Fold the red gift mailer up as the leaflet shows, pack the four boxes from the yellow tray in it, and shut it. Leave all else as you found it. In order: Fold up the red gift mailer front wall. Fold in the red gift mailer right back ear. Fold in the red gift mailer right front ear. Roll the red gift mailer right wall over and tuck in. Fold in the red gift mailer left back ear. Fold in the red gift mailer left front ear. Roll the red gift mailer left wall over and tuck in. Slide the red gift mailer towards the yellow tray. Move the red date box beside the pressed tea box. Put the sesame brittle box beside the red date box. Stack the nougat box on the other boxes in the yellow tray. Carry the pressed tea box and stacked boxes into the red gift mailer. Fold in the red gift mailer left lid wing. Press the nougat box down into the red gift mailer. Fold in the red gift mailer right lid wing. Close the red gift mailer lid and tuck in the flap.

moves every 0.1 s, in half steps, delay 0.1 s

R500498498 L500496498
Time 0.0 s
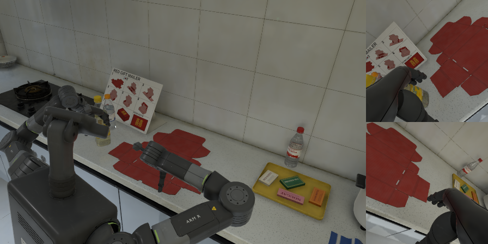C530 R496688458500600500564500577096t515488623i521606624m504606625r487607622l472604602e544645390 L408676529500600500437500423096t515512623i521394624m504394625r488393622l472396602e334675489

R500490496 L500490496e496486498
R498474496e494484496 L498474494e485460491
R498460496502500498500e493472491 L498458494502500498500e481440487
R498460496e491468491 L500458496e485442487
R500476498500500500500e494478494 L502474498500500500500e494460494
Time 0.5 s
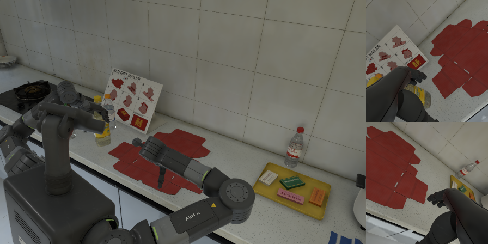C530 R496682457501600500564499577096t515488623i521606624m504606625r487607622l472604602e543642389 L408670529501600501436501423096t515512623i521394624m504394625r488393622l472396602e331667488

R504492500e498494498 L502492502e498480498
R504502500 Le496494498
hold
L502494496500500500500
hold
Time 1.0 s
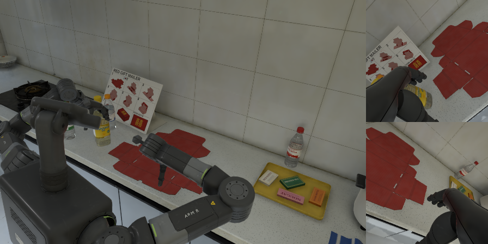C530 R496680458500600500564500577096t515488623i521606624m504606625r487607622l472604602e542639388 L408668529500600500436500423096t515512623i521394624m504394625r488393622l472396602e331662487

L500496496 B499501501
B493508509
B482518522
R490496497500500500500 B472529535
B465535543
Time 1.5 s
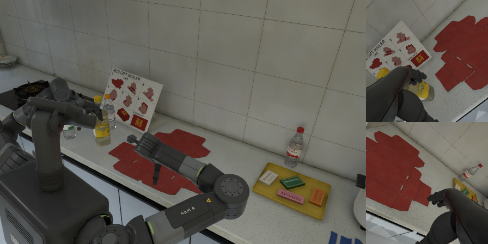C530 R483681461499600500559500581096t515488623i521606624m504606625r487607622l472604602e531639395 L391668527499600500441500419096t515512623i521394624m504394625r488393622l472396602e314661480

B463536545
B466533541
B475525531
B487514517
hold
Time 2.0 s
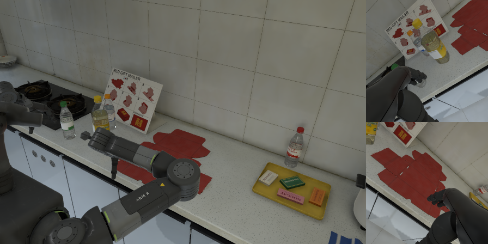C530 R448680465501600500548500588096t515488623i521606624m504606625r487607622l472604602e508639406 L348668518501600500452501412096t515512623i521394624m504394625r488393622l472396602e281662464

hold
L506498504
hold
hold
hold
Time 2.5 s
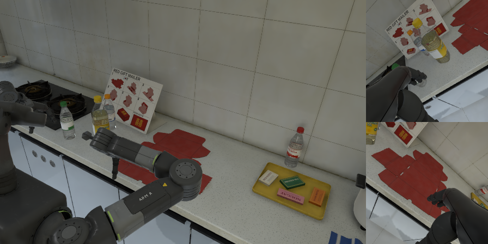C530 R450680466500600500548500588096t515488623i521606624m504606625r487607622l472604602e508639407 L349668520500600500452500412096t515512623i521394624m504394625r488393622l472396602e281662464

hold
hold
hold
hold
hold
R498498498500500502500
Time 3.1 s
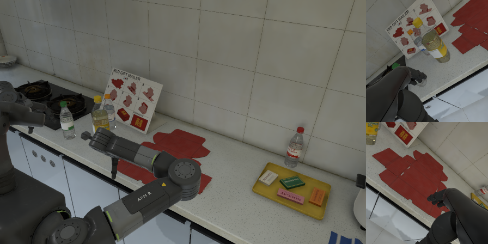C530 R450680466500600500548500588096t515488623i521606624m504606625r487607622l472604602e508639407 L349668520500600500452500412096t515512623i521394624m504394625r488393622l472396602e281662464

R498500502499502508500
R496504506499504516500
R489506511500506524500
R485506517500506532500
R484504521499510540500
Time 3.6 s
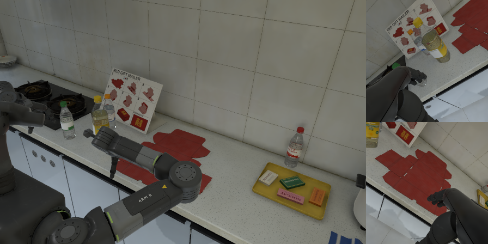C530 R447681468487599500550507586096t515488623i521606624m504606625r487607622l472604602e509643406 L349668520500600500452500412096t515512623i521394624m504394625r488393622l472396602e281662464

R484502527500514548500
R486500531500516556500
R491494537499520562500
R501488544501526568500
R514482553502532576500
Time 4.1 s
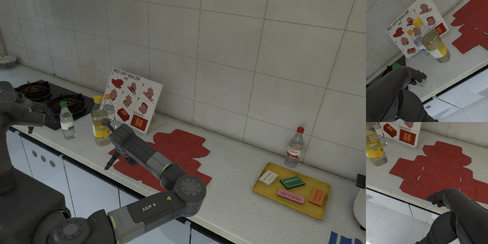C530 R442681478442581504552534578096t515488623i521606624m504606625r487607622l472604602e512656401 L349668520500600500452500412096t515512623i521394624m504394625r488393622l472396602e281662464

R536476559504538583500
R563470565506546587500
R595470565507552589500
R632474564509558591500
R668480555513564593500
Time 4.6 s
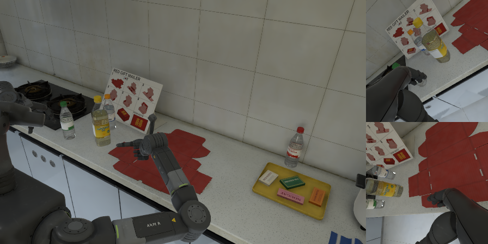C530 R453673494409526533542565563096t515488623i521606624m504606625r487607622l472604602e514670392 L349668520500600500452500412096t515512623i521394624m504394625r488393622l472396602e281662464

R686478540515568595500e502554440
R681464526520564602500e498546452
R647432515528552610500e490540475
R606410508534538615500e484536499
R576400506536526615500e481530517
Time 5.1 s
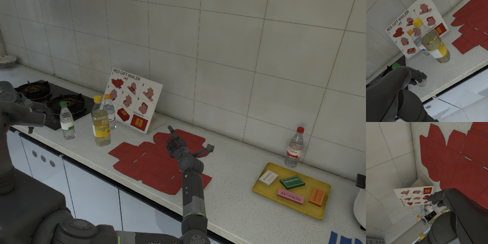C530 R502658506462442572499578563096t515488623i521606624m504606625r487607622l472604602e513686380 L350668520500600500452500412096t515512623i521394624m504394625r488393622l472396602e281662464

R564410503534516615500e476526528
R564430501529512617500
R568460499523510616500
R564494499517508616500
R558520504513506615500e472522532
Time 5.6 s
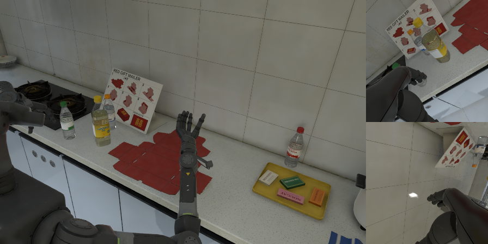C530 R522641506540427555452535581096t515488623i521606624m504606625r487607622l472604602e508691386 L349668520500600500452500412096t515512623i521394624m504394625r488393622l472396602e281662464

R539538511508504613500e469520538
R515550519500502608500e471512542
R488554527492500604500e474500546
R474554530487500595500e478486551
R474554526481504589500e482476549
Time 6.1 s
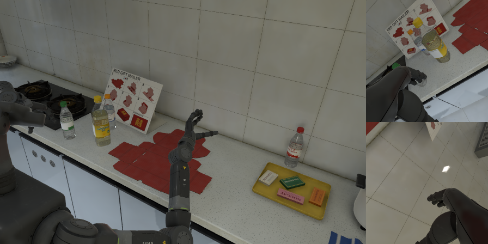C530 R531657511586503551452475584096t515488623i521606624m504606625r487607622l472604602e500693398 L349668520500600500452500412096t515512623i521394624m504394625r488393622l472396602e281662464

R485554513478510585500e487470545
R498556500476516580500e493468538
R507558486476520576500e498468530
R510556479477524572500e498468526
R508550471477528568500e498468522
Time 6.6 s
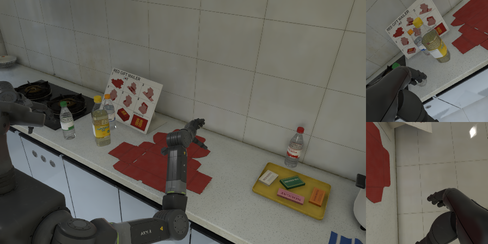C530 R528675512563571532487469594096t515488623i521606624m504606625r487607622l472604602e498685407 L349668520500600500452500412096t515512623i521394624m504394625r488393622l472396602e281662464

R500540468477528564500e501468520
R492532469478524556500e501472518
R488524471480522549500e499476516
R488518471481520543500e499478514
R486512473483518537500e499480512
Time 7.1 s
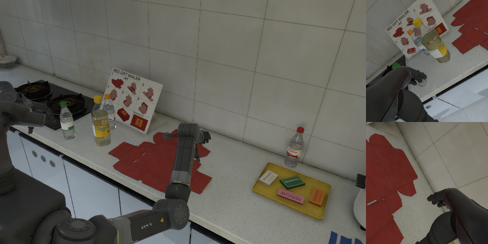C530 R525686504521598505521490597096t515488623i521606624m504606625r487607622l472604602e498679412 L349668520500600500452500412096t515512623i521394624m504394625r488393622l472396602e281662464

R486508477486514531500e499484510
R489502483490510523500e499486508
R491500487493506516500e498488506
R495500490495504510500e498492504
Re500496502
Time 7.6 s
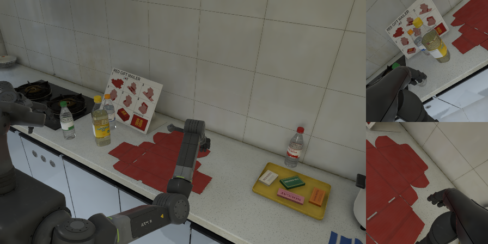C530 R521688499499600494531506595096t515488623i521606624m504606625r487607622l472604602e498676413 L349668520500600500452500412096t515512623i521394624m504394625r488393622l472396602e281662464

hold
hold
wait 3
R500496496
hold
R500496496
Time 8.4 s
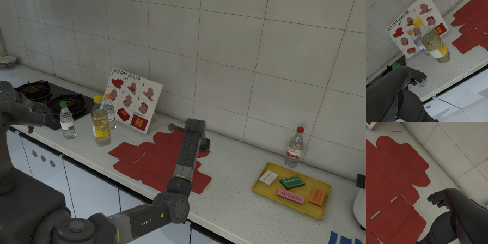C530 R521688499498600493531507595096t515488623i521606624m504606625r487607622l472604602e498676413 L349668520500600500452500412096t515512623i521394624m504394625r488393622l472396602e281662464

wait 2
Lt501499500i500499500
Lt524485503i501491496m500495499r500499500
Lt552455494i503480490m500483497r499490497l498497498
Lt557427475i505465476m500470490r497479491l496495496
Lt528412457i505469475m500463481r496475486l492488490
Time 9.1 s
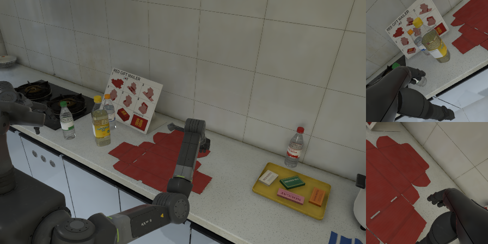C530 R521688499498600493531507595096t515488623i521606624m504606625r487607622l472604602e498676413 L349668520500600500452500412081t567471618i524374614m504376622r486382618l470395602e281662464

Lt493428458i503483484m500473482r496475482l490483484
Lt479458475r498485487l492484484
Lt485484491r499495496l496495495
Lt493498501i501506506m500513511r500505504l498498498
Lt493507510i502512511m501565522r502537520l501514510
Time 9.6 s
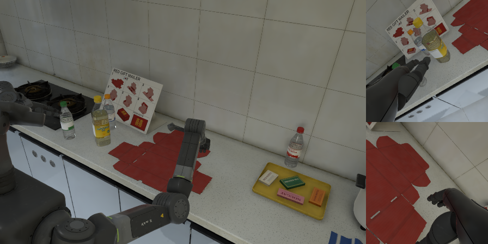C530 R521688499498600494531507595096t515488623i521606624m504606625r487607622l472604602e498676413 L349668520500600500452500412031t561400576i527357598m504349604r483359602l461380589e281662464

Lt487515515i502524518m501604491r505586506l508554515
Lt478519514i501527517m501589447r507595462l516580487
Lt480513508m500544444r505560438l514563457
Lt487507503r502516452l511526453
Lt495503500m500500493l503502475
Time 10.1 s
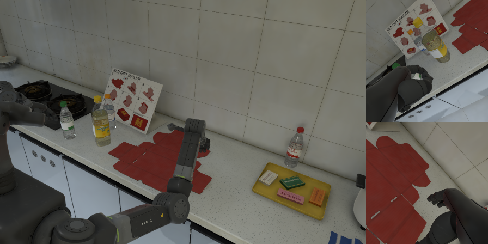C530 R521688499498600494531507595096t515488623i521606624m504606625r487607622l472604602e498676413 L349668520500600500452500412000t534419595i529390621m505461570r490463563l478464563e281662464

Lt499503500m500499495r500499495
R502502498 L512500495502502500500m500499495l500499497
R508510499 L547512491504508498500
R514518499 L579524490506512494500
R516522501 L593528493506516494500
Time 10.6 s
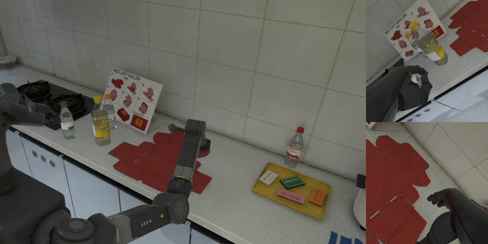C530 R522690499498600493531507595096t515488623i521606624m504606625r487607622l472604602e498676413 L358671519502600502448503415000t533422595i529390621m505460564r490462558l478462554e286667468

R514522501 L595528495506516494500
R512522501 L594532499506514494500
R512522501500502500500 L594534505508512495500
R512520501 L591536511508512495500
R510522501 L591536517508512495500
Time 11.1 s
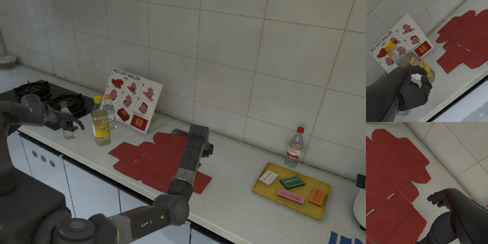C530 R526697500498600493532507595096t515488623i521606624m504606625r487607622l472604602e498677412 L383680520507599508438510422000t533422595i529390621m505460564r490462558l478462554e302678477

R510522501 L588538525506510494500
R508522503 L586542530506508494500
R506522502 L581542538508504495500
R506522502 L577542546508502495500
R504524502 L572540556508500495500
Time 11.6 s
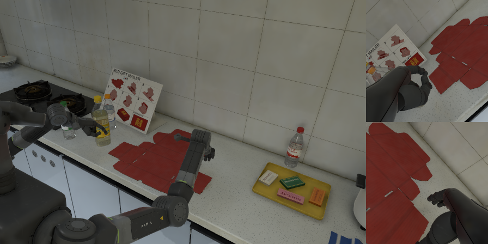C530 R528703501498600493532507595096t515488623i521606624m504606625r487607622l472604602e497679412 L406692530512598513434517427000t533422595i529390621m505460564r490462558l478462554e320687482

R504520502 L567536563506500494500
R502518500 L565534567506500494500
R502516500 L563534569506500494500
R500518502 L561536571506498494500
R502516502 L555542568506498494500
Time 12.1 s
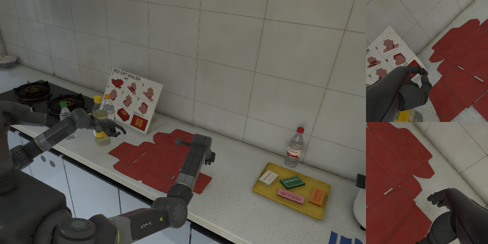C530 R529709502498600493532507595096t515488623i521606624m504606625r487607622l472604602e496680412 L424702548516597517434523428000t533422595i529390621m505460564r490462558l478462554e338689484

R502516500 L546556562
R500516500 L532566549
R500516500 L520572530502500498500
R500514500 L507564515
R498508498 L498538506
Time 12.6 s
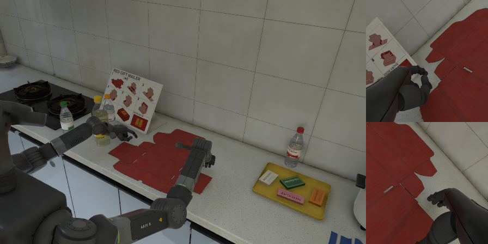C530 R529714503498600493532507595096t515488623i521606624m504606625r487607622l472604602e495682413 L432718559517597519434525429000t533422595i529390621m505460564r490462558l478462554e349691483

hold
hold
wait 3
R498496500 L498496498
L496494498
hold
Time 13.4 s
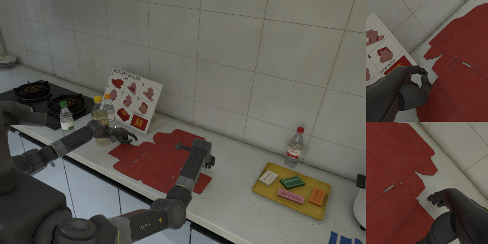C530 R529714503498600493532507595096t515488623i521606624m504606625r487607622l472604602e495682413 L432720559517597519435526429000t533422595i529390621m505460564r490462558l478462554e349692483

hold
hold
R498500498 L500500498
R498512498 L500512498
R496522498 L500522496
R496526498 L500528496
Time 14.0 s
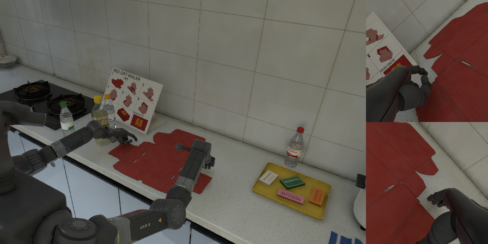C530 R529717503498600493532507595096t515488623i521606624m504606625r487607622l472604602e495683412 L432722559517597519435526429000t533422595i529390621m505460564r490462558l478462554e349693482

R496522498 L500526496
R498514496 L500516498
R498506496 L500504498
L498502498i500501501
R498504494 L498502494
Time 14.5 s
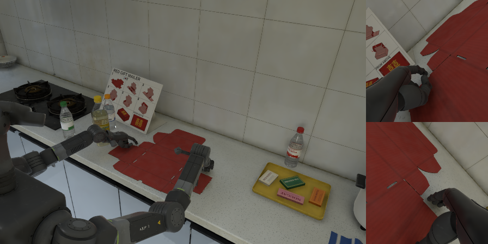C530 R529720503498600494532506595096t515488623i521606624m504607625r487607622l472604602e494685412 L432726559518597519435526429000t533422595i529389621m505460564r490462558l478462554e349694481

R494504479 L495502482
R487504461 L491502463
R482502441 L486502443
R477502428m500495501 L485500431
R476502424 L483500427i501505502
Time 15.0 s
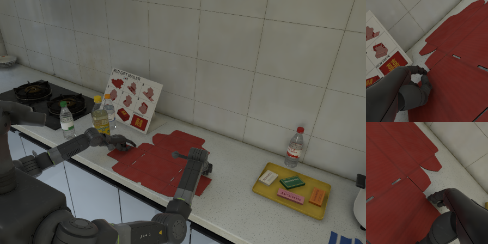C530 R525720493499600495532505595096t515488623i521607624m504608625r487607622l472604602e497694401 L430726549518596520435527429000t533422595i528387620m505460564r490462558l478462554e342700478

R476502424m500496502 L483502427500502502500
R476504424496502504500m501496502 L483502427i501505502
R474504424i500498501m501496501 L483504427498504502500i501506502
R474504424m501494501 L483504427
R477504428m500494501 L483504431
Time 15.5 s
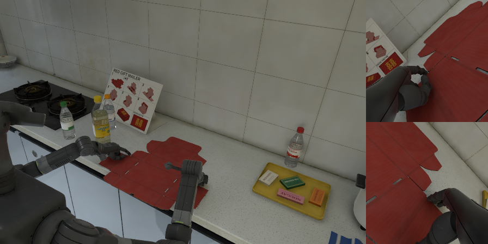C530 R519719474498600495533505594096t515488623i521606624m504608625r487607622l472604602e499703384 L426726531518596520434527430000t533422595i529388621m505460564r490462558l478462554e332706471

R482504443496500502500 L486504443i501507502
R487504461m500495501 L491504461
R492504479 L496504478
Li501507502
Ri501500500
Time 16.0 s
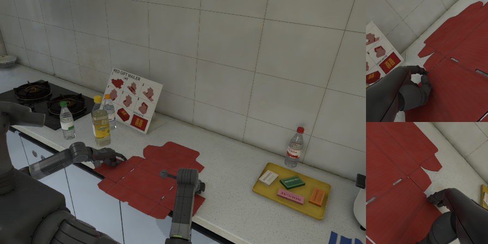C530 R516719466498600495533505594096t515488623i521605624m504607625r487607622l472604602e500706377 L424726522518596520434527430000t533422595i529389621m505460564r490462558l478462554e328708468

Li501508503
R498492496i501501500 L501494492
R500458498m500495501 L503464486498506502500
R505432512500502502500m500496500 L506442474498510502500
R517446543508506503500m500502499 L508450448500518502500i500499500
R523478572514510505500i499501500m500504499 L508476422500524502500i499495498
